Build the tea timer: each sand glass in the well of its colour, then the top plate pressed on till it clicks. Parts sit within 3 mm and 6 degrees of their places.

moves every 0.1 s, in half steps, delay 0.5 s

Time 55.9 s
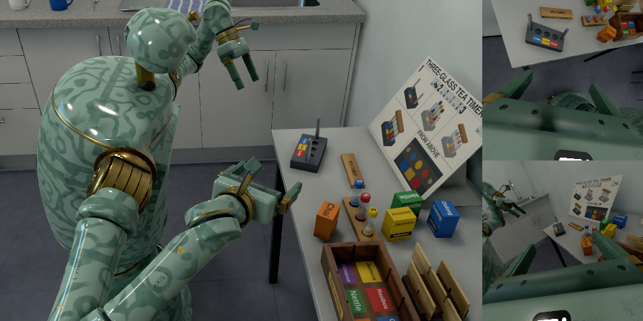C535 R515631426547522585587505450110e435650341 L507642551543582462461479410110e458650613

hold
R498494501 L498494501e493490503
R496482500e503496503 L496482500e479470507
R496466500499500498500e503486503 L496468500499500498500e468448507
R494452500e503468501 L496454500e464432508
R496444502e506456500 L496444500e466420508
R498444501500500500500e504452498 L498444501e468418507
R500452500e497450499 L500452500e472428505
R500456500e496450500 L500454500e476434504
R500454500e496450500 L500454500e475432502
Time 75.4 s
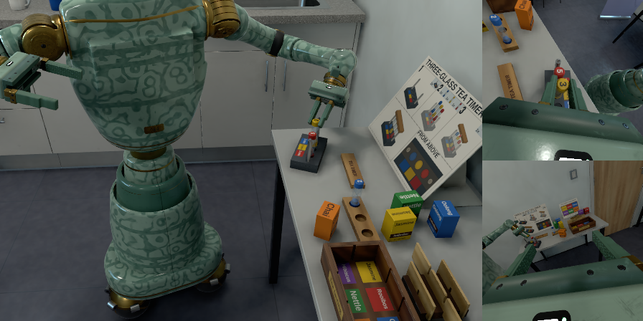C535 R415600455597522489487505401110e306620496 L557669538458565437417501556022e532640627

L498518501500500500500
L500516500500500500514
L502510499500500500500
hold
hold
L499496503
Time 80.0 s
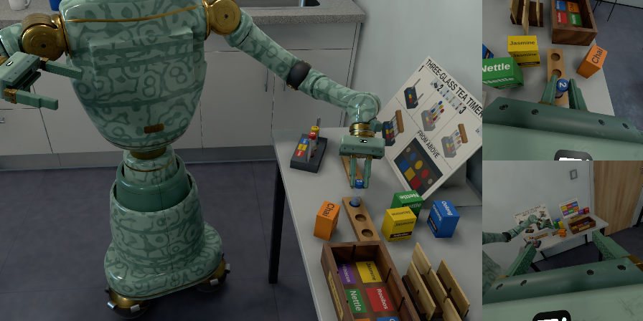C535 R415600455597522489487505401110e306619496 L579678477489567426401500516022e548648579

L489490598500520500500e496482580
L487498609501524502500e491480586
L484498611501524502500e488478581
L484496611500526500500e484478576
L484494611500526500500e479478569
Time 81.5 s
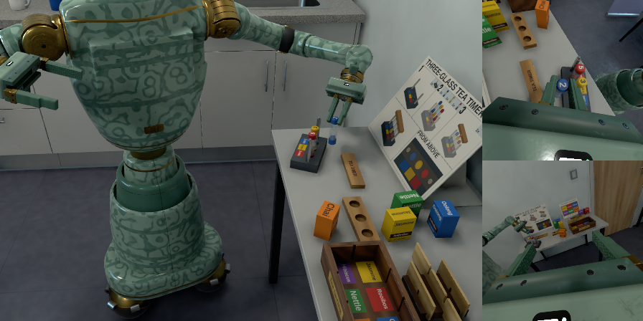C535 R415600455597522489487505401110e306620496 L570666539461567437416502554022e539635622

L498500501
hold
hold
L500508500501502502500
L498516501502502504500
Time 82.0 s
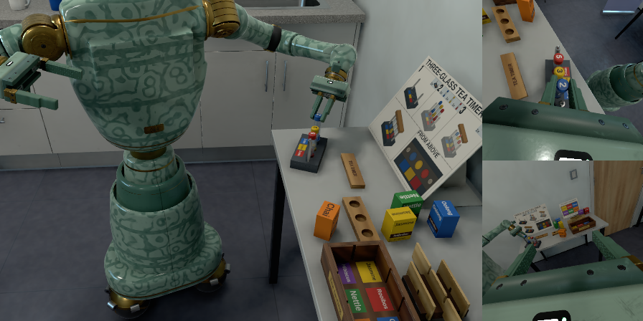C535 R415600455597522489487505401110e306620496 L560669546460567438417502555022e529637631

L498518501
L500518500
L500518500
L500514500500500500514
L500508500
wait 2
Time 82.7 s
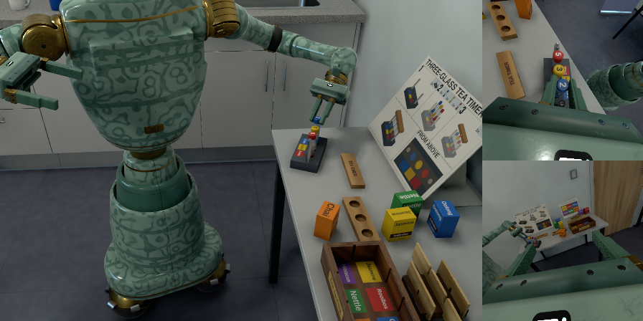C535 R415600455597522489487505401110e306620496 L560672546458567438417500556022e530637630

L501496502
L502484504
L503470503e501496502
L513450499500496500500e506492500
L524440490502490499530e515490494
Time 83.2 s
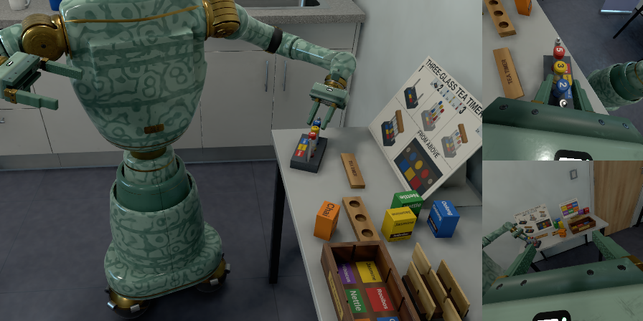C535 R415600455597522489487505401110e306620496 L560675546458567439417500556036e530638630

L542460465502480499500
L560492442502472499500
L569520436504466498500
L567538444504464498500
L561552449503462497500
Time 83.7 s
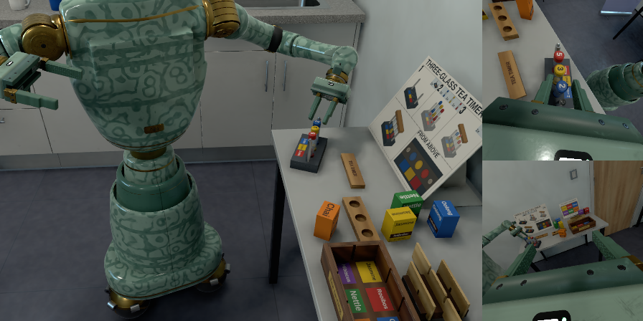C535 R415600455597522489487505401110e306620496 L561669547459567438416500555036e530637630

L553560452503462497500
L542562454503464497500
L529560460501468497500
L518548471502476499500e487536475
L509532481502486499500
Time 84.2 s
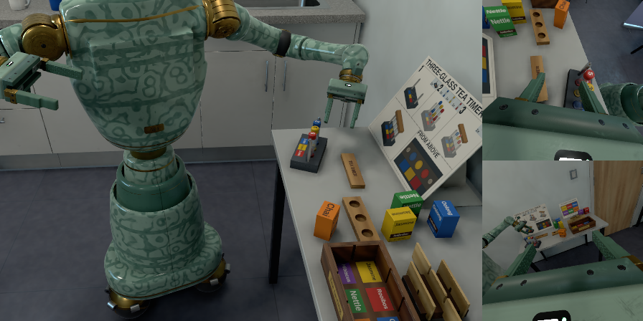C535 R415600455597522489487505401110e306620496 L576668534476569432405499532066e537639621

L503516492
L501504497499496498500
hold
hold
L499512498
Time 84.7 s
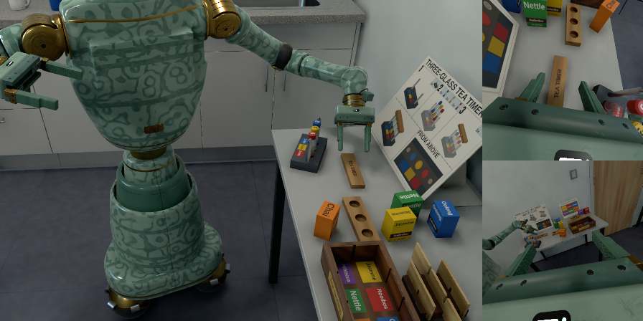C535 R415600455597522489487505401110e306620496 L586683523497571429400499504066e537648613

L500524494
L499534492
L499538492
L499536492
L500528494
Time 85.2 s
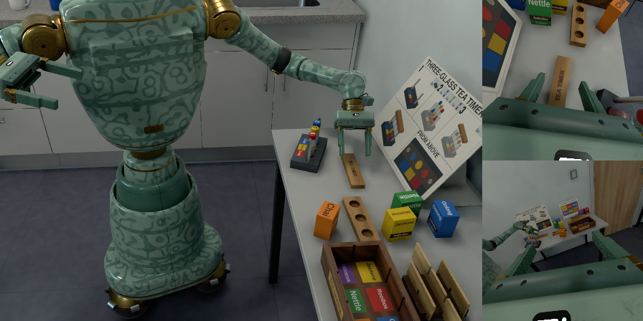C535 R415600455597522489487505401110e306620496 L587685522500571429400500500066e536650612

L501522497
L499520498
hold
L500502500
hold
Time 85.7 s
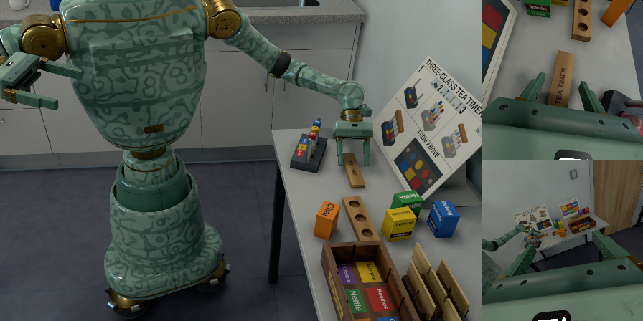C535 R415600455597522489487505401110e306620496 L587693519500571429400500501066e535653609

L500500500500500500460
L500500500500500500460
L500500500500500500460
L498500501500500500490
L498492501500500500490
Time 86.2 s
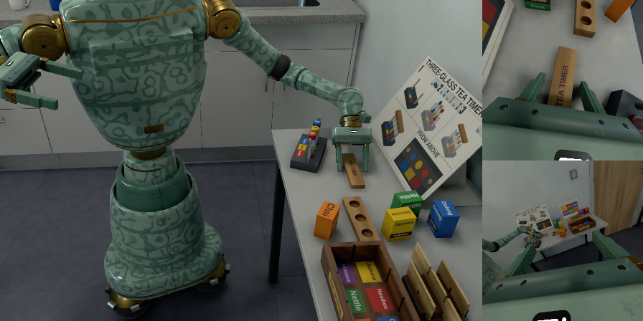C535 R415600455597522489487505401110e306620496 L587697519500571429400500500066e534654608

L500480500500500500490
L500458504
L494440511500504500500e508480518
L483430527500512500500e504472531
L470430547500520500500e500464546
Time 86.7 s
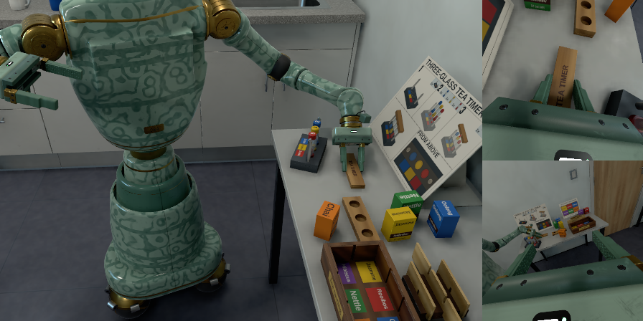C535 R415600455597522489487505401110e306620496 L586697519500571429400500500039e534654608

L461432562500526500500e495460554
L457430563500530500500e493460551
L457432559501530502500
L460438554501526502500
L468452544498522501500
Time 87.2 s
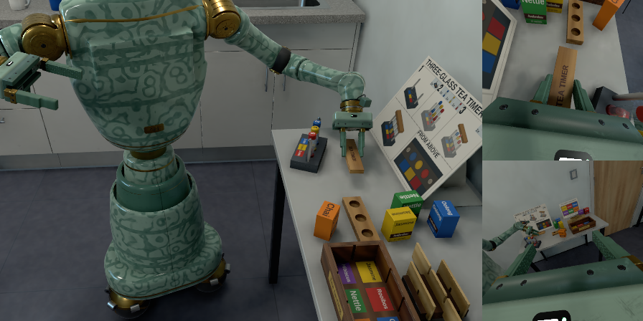C535 R415600455597522489487505401110e306619496 L584684523497571430400501506039e535650612

L478466531498516501500
L488480518501510502500
hold
hold
hold
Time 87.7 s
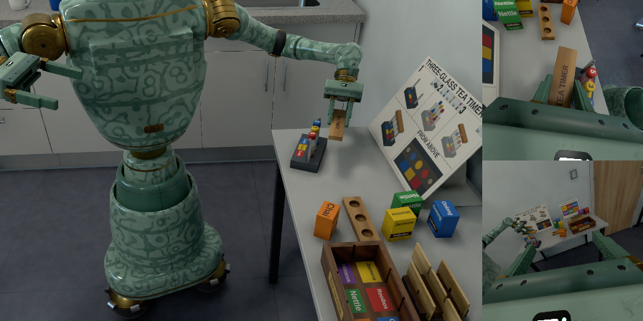C535 R415600455597522489487505401110e306619496 L573667538481571433404501529039e533639625

L486500497
L469502493
L452506490497500499500
L443508487
L450510490498500501500
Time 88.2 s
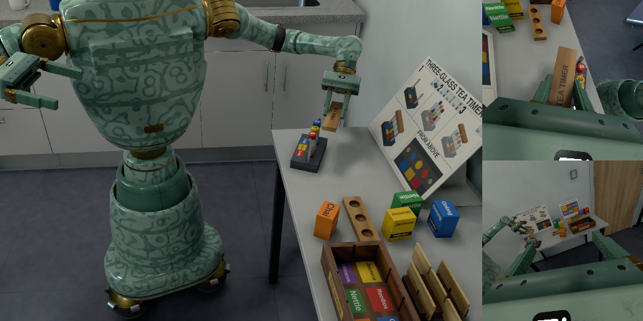C535 R415600455597522489487505401110e306619496 L571664541476571434406500535039e533636628

L467514494
L483518496498500501500
L493518499
L498518501
L500520500
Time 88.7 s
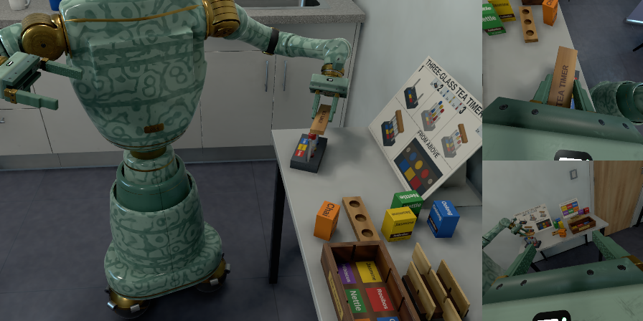C535 R415600455597522489487505401110e306619496 L561665539476571433406501535039e528640630

L500520500
L500520500
L500520500
L501526502
L500526500
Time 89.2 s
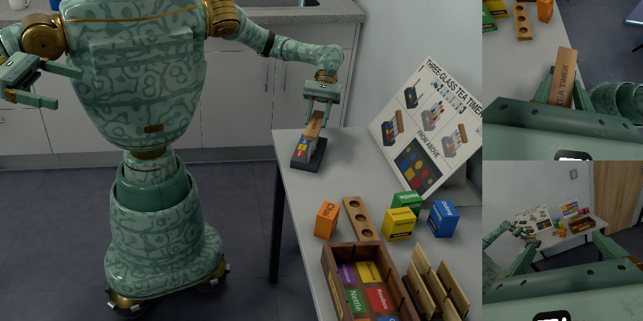C535 R415600455597522489487505401110e306619496 L557670538476570433406501535039e525642631

L500524500
L500512500
L500504500e501504497
L500496500
L500490500
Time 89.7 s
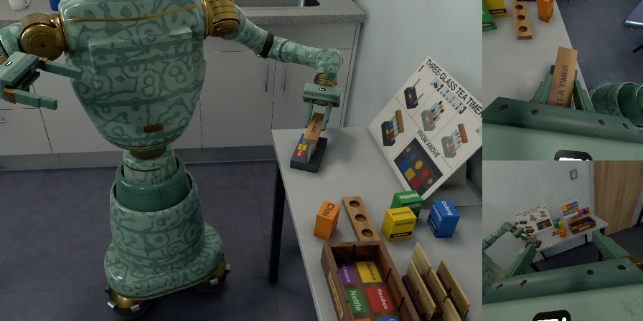C535 R414600455597522489487505401110e306619496 L558672538476569432406502535040e524643630

L500488500
hold
hold
hold
hold
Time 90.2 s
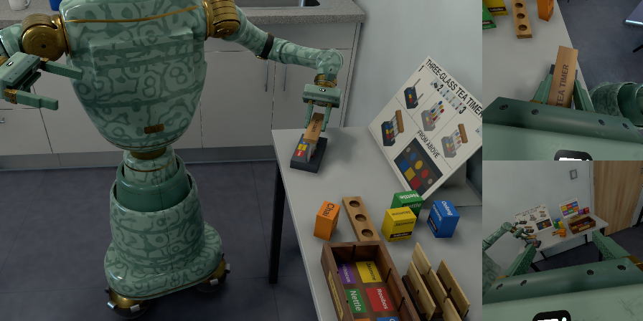C535 R415600455597522489487505401110e306620496 L558673538476570432406501534039e523644630

L499494503
L499496503498500501525
hold
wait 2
L501500502
L500488504
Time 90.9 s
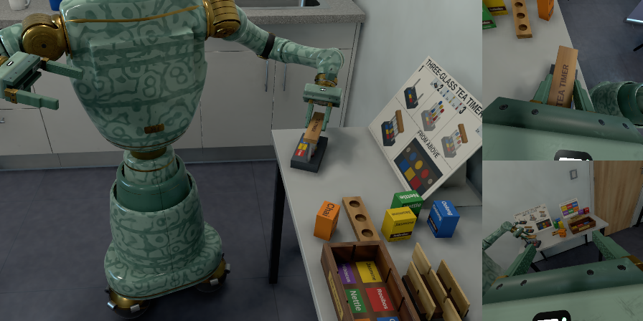C535 R415600455597522489487505401110e306619496 L558672538476571433406501535039e524643630

L500472506
L500452511
L499436518
L491424530
L482420536
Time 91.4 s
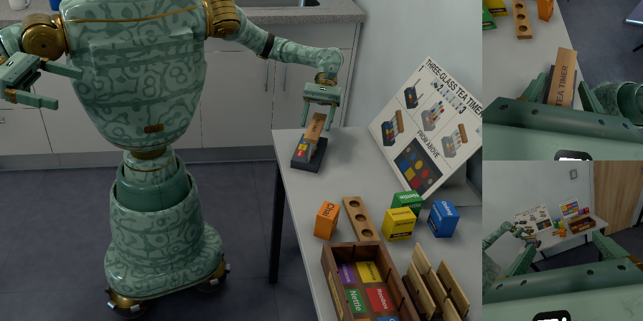C535 R415600455597522489487505401110e306620496 L558672538476570433406501535064e524643630

L478426535
L480436530501500502500
L486454523
L491470515
L494486507
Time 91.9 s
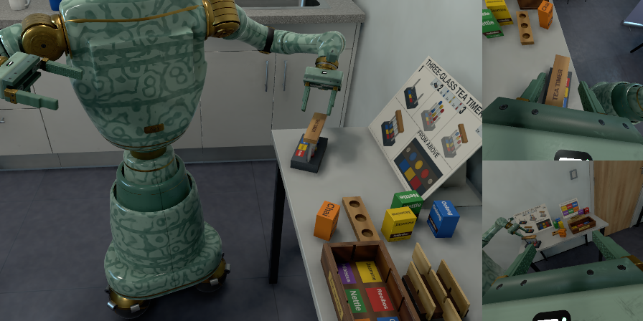C535 R415600455597522489487505401110e306620496 L557658542476570433406501534064e525639633

hold
hold
hold
hold
hold
